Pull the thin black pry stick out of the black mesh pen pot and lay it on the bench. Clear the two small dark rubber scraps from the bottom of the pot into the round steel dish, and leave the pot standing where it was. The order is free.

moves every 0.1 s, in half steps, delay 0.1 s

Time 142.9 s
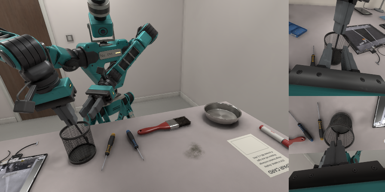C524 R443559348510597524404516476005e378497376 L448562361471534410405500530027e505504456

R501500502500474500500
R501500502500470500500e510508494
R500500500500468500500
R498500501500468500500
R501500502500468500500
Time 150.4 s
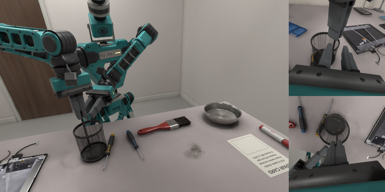C524 R448558353503600497424500435005e377495378 L448562361471534410405500531027e505504456

R510500492499500496500
R511500489
R511498489497498499500
R506494493500492500500
R500492494503484503500
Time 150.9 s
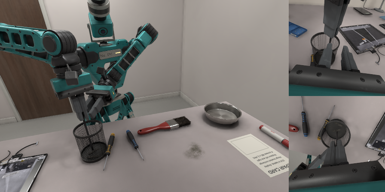C524 R450558350505600495425500434005e379494378 L448562361471534410405500530027e505504456

R496494489503474503500
R491494484501468504500
R489496483501466504500e502510495
R490500480501464504500e504512494
R490502480501464504500e506508493
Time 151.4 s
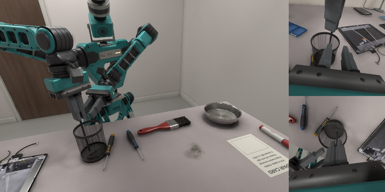C524 R448556347502600499445500416005e380496377 L448562361471534410405500530027e505504457

R491500484502464506500e507504495
R490502487500464506500
R491502489500464504500
R489500489499466503500
R487500490499466503500
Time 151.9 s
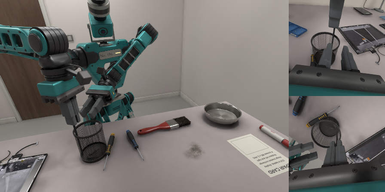C524 R445557342498600500481499402005e381497376 L448562361471534410405500530027e505504456

R485500489501466502500
R482500488501466502500
R482502488499466503500
R482502488499466503500
R483500490499466503500
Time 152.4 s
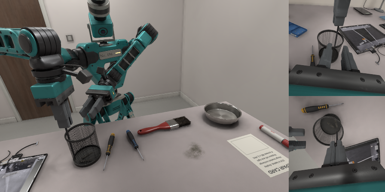C524 R441557339497600499511499401005e379499376 L448562361471534410405500531027e505504456

R483500490499466503500
R483500490499466503500
R483500490499466503500
R484500492499466503500e487516499
R485500495499466503500e488516498
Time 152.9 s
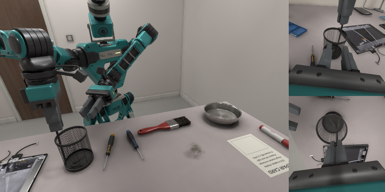C524 R436557337495600496543499410005e375501376 L448562361471534410405500530027e505504457

R488500498499466503500
R493500499500468500500
R498498494504480494500
R503498490511494489500
R503500490514500488500
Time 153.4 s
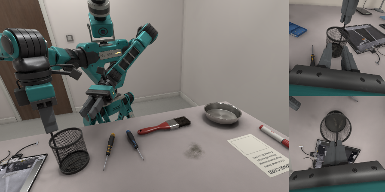C524 R435557335498600497564499423005e373503376 L448562361471534410405500530027e505504457

R497502493513500488500
R497502497508500493500
hold
L500500500
hold
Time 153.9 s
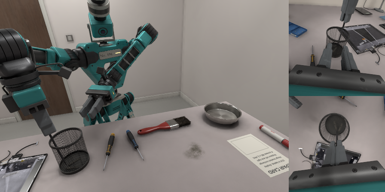C524 R434557334505600505564500423005e373505376 L448562361471534410405500530027e505504456

hold
R500502500501502497500 L507500497500508500500e523518504
R497506499505502496500 L517498493498516501500e544534508
R497506499505502496500 L522498489496522501500e555546512
R497506497505500496500 L520498492496528501500
R497504497507500495500 L519498494497532503500
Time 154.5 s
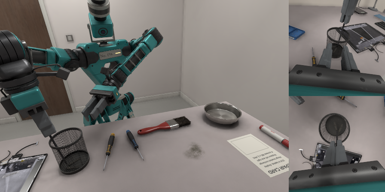C524 R434558334508599508563501423005e372506376 L451562359459532415410500543027e516514459

R499502498506500493500 L521500494497532503500
R499502498506500493500 L521500494494532502500
R497500499506500493500 L521498494494532502500
R499502498508500493500 L523500493497530503500
R499502498508500493500 L519500494497526503500
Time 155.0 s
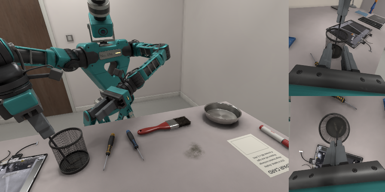C524 R433559333515598515564502423005e371508376 L458562357433528432429500570027e523534462

R500502500507500495500 L516500496496522501500
R498502501507500495500 L514500498498516501500
R500502500506500493500 L510500498
R500502500504500494500 L502498499500502500500
R500502500503500497500
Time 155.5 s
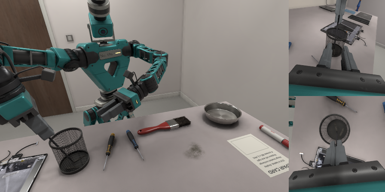C524 R433559333521596520564503423005e371509375 L461562357425526440438500578027e520538461

hold
R497500499502500499500
R497500497
R497502497
R499504498
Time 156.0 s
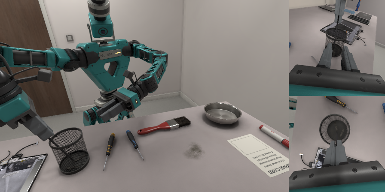C524 R433559333521595521564503423005e371509375 L461562357425526440438500578027e520538461

R500504500
hold
hold
R500500500502502499500
R498500501502504499500
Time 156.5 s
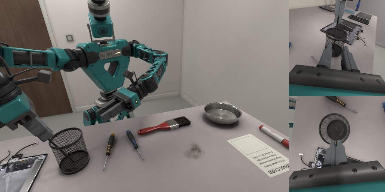C524 R433560333522595522563503423005e371509375 L461562357425526440438500578027e520538461

R501500504
R507498506
R507496506
R503494503501500497500
R501492502
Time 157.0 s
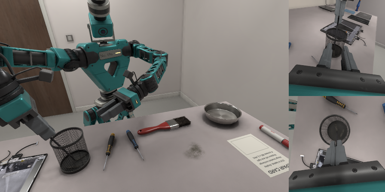C524 R434559334523595522562503422005e371509375 L461562357425526440438500578027e520538461

R501488502503502497500
R503484503503500497500
R506484504505500496500
R514480514507500495500
R519478520506500493500
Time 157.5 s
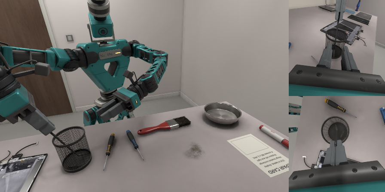C524 R435555335526593525562504422005e371508376 L461562357425526440438500578027e520538461

R518482517504500494500
R511492511505500496500
R507496508
R507498506
hold
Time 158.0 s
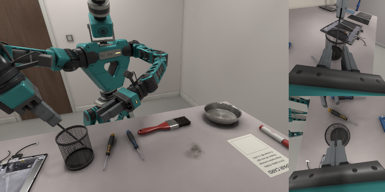C524 R439552339529591528562504422005e371508376 L461562357425526440438500578027e520538461

hold
hold
hold
hold
hold
R500502500
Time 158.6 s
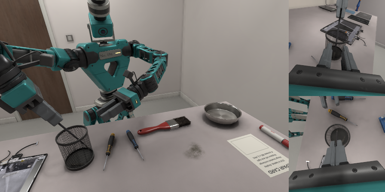C524 R439552339529591528562504422005e371508376 L461562357425526440438500578027e520538461

hold
hold
R500502504499500498500
R501502508496500495500
R503500507
R507502508
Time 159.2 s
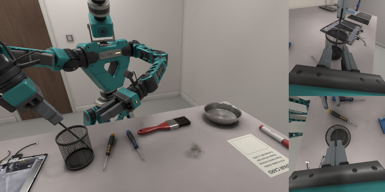C524 R439552340531591527562501422005e369509376 L461562357425526440438500578027e520538461

R512502508
R509502507
R506502504
hold
hold
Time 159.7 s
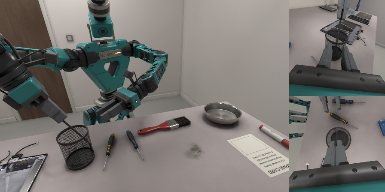C524 R441552341531591527562501422005e370508376 L461562357425526440438500578027e520538461

hold
hold
R503502501
hold
R501502504
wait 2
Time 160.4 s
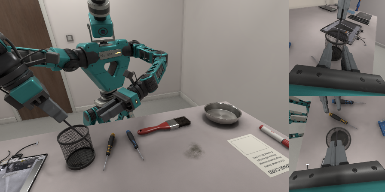C524 R441552342531591526562501422005e369508376 L461562357425526440438500578027e520538461

R502500499
hold
R501498502
R498496501
R490500496503508497500
R482506492504516494500
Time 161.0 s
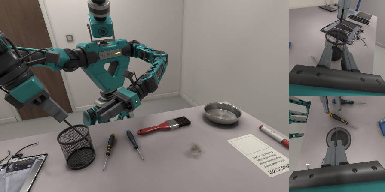C524 R441551342531591526562502421005e369509377 L461562357425526440438500578027e520538461

R480520493506520493500
R481534497506522493500
R484540502503522492500
R487538505503522492500
R489530504504518494500
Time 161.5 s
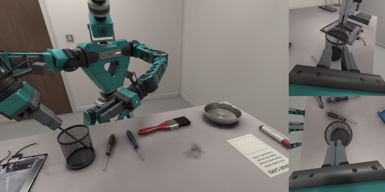C524 R436559341543587523545502411005e359520380 L461562357425526440438500578027e520538461

R493520505502512495500
R497514503501506497500
R498508501
R500506500
hold
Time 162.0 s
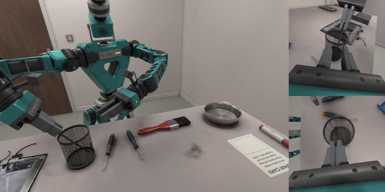C524 R434563342548585521538502407005e356524382 L461561357425526440438500578027e520538461

hold
hold
R501502502501502502500
R501500504
R505500507
R507502508
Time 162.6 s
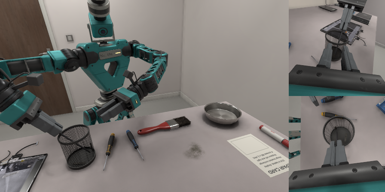C524 R435563342548585521537502407005e356524382 L461562357425526440438500578027e520538461

R507502508
R507502506500502500500
R505500507500508500500
R502496506498512501500
R501496504500514500500
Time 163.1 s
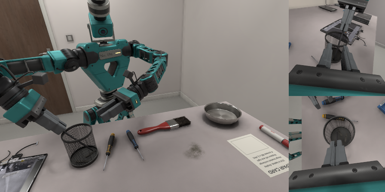C524 R436563344548586518532502405005e355526383 L461562357425526440438500578027e520538461

R503494503500516500500
R504494505500516500500
R502494506500516500500
R501496504500516500500
R503496503500514500500
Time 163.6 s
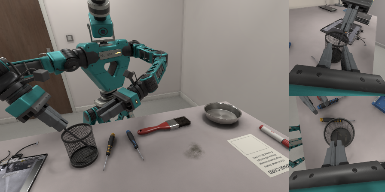C524 R437561345550586511518502402005e353530385 L461562357425526440438500578027e520538461

R503498501500508500500
hold
hold
R503494497499498509500
R506488493497494519500
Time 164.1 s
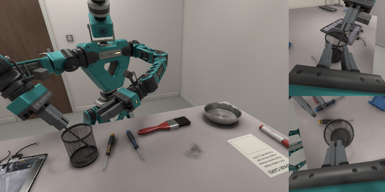C524 R437561346550586509513502401005e354529384 L461562357425526440438500578027e520538461

R509486490495490526500
R508486488494486528500e545434473
R506488487492484529500e549440476
R503492486490482530500
R502494488489482530500
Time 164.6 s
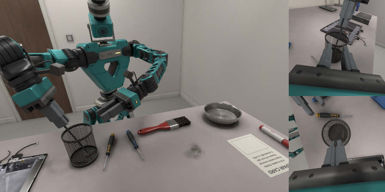C524 R439557342526596508525501403005e365512378 L461562357425526440438500578027e520538461

R504496490488482529500
R504500494489480526500
R503502497490480523500
R499502496492478516500
R496502495495478509500
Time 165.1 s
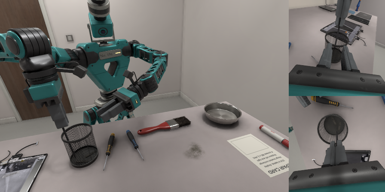C524 R440557340500600500543500410005e375502376 L461562357425526440438500578027e520538461

R491502493496480506500
R488502492498482505500
R483500490499486503500
R480500487500490500500
R482500488500492500500
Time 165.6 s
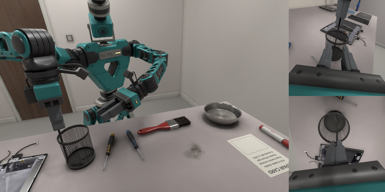C524 R437557338496600497557500418005e374503376 L461562357425526440438500578027e520538461

R487500490
R490500491500498500500
R493500494
R499498498504500494500
R503498501510500487500
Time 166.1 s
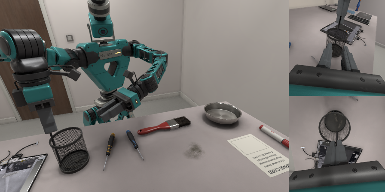C524 R434557336498600498560500420005e373504376 L461562357425526440438500578027e520538461

R501498497514500481500
R500502489519500477500
R498506486520500475500
R496510484518500475500
R493512488514500481500
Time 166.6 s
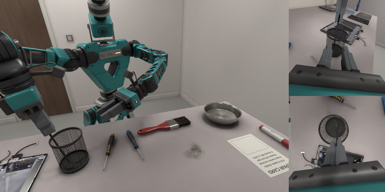C524 R434558334517598513560501420005e370509376 L461562357425526440438500578027e520538461

R493510492511500489500
hold
hold
R500502500500500500500
hold
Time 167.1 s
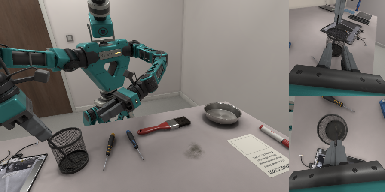C524 R433559332524595519560501420005e370510376 L461562357425526440438500578027e520538461

hold
hold
R502502499
R505502502
R507500506
R505496507500502500500
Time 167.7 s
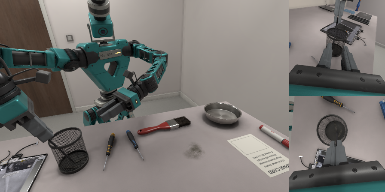C524 R433560333524595519560501420005e370510376 L461562357425526440438500578027e520538461

R502494506501506497500
R499492507503508497500
R497488508503510497500
R499484509503510497500
R504484509502508495500
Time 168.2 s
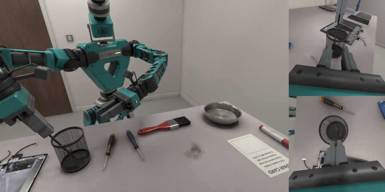C524 R433557335527594519554501416005e367511377 L461562357425526440438500578027e520538461

R512480514504508494500
R521478520506508493500e494508502
R519482516504506494500
R513492510504504494500
R509496505
